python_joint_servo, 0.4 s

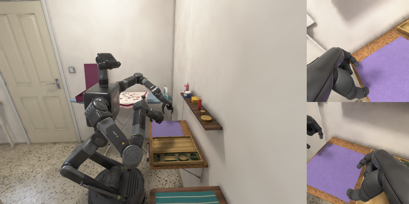R joints 54 38 -48 140 -138 91 -95, 385 -48 148, 1 48 -88, 100 1 1, 38, tips 15 9 125, 15 81 125, 6 43 74, -10 40 66, -21 39 60. L joints 108 58 -114 117 59 -43 71, 496 178 102, 1 -25 -97, -99 14 -4, 38, tips 15 -9 125, 15 -81 125, 6 -43 75, -10 -40 66, -21 -39 60. Torso joints 245. Base. Camera 343 -934 643, 2 93 -36, 100 -3 -2
right.servo_j([0.941, 0.663, -0.844, 2.447, -2.409, 1.582, -1.650])
right.gripper.move(0.038)
right.move_thumb(0.015, 0.009, 0.125)
right.move_index(0.015, 0.081, 0.125)
right.move_middle(0.006, 0.043, 0.074)
right.move_ring(-0.010, 0.040, 0.066)
right.move_little(-0.021, 0.039, 0.060)
left.servo_j([1.891, 1.015, -1.991, 2.050, 1.029, -0.758, 1.247])
left.gripper.move(0.038)
left.move_thumb(0.015, -0.009, 0.125)
left.move_index(0.015, -0.081, 0.125)
left.move_middle(0.006, -0.043, 0.075)
left.move_ring(-0.010, -0.040, 0.066)
left.move_little(-0.021, -0.039, 0.060)
torso.move(0.245)
base.move(0.000, 0.000, 0.000)

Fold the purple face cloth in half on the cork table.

right.servo_j([0.945, 0.369, -1.093, 2.292, -2.702, 1.650, -1.557])
right.gripper.move(0.029)
right.move_thumb(0.015, 0.015, 0.125)
right.move_index(0.015, 0.077, 0.125)
right.move_ring(-0.010, 0.041, 0.066)
right.move_little(-0.021, 0.040, 0.059)
left.servo_j([1.858, 0.926, -2.017, 1.948, 0.977, -0.776, 1.325])
left.gripper.move(0.029)
left.move_thumb(0.015, -0.015, 0.125)
left.move_index(0.015, -0.077, 0.125)
left.move_middle(0.006, -0.043, 0.074)
